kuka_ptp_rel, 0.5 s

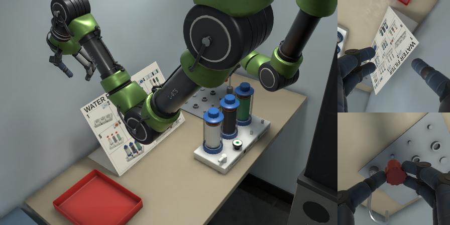R joints 19 11 90 -38 -103 -82, 503 -431 976, 13 -1 -99, 54 84 6, 19, tips 0 -17 144, 12 19 146, -12 19 146. L joints 3 31 113 -5 -106 -156, 610 225 1259, 4 -21 -98, 90 43 -6, 49, tips 0 34 146, 12 -33 146, -12 -32 147. Torso joints 789. Base. Camera -221 696 1774, 56 -57 -60, -75 -66 -6

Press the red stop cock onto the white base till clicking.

R: PTP_REL {A1 -7.21, A2 -16.32, A3 31.11, A4 -1.23, A5 -5.39, A6 -14.27}
R: GRIP(4.6)
R: SET_thumb({thumb_x 0.0, thumb_y -1.6, thumb_z 1.6})
R: SET_index({index_x 0.0, index_y -0.9, index_z -1.1})
L: PTP_REL {A1 0.00, A2 0.04, A3 -0.12, A4 0.00, A5 0.06, A6 0.01}
L: GRIP(49.8)
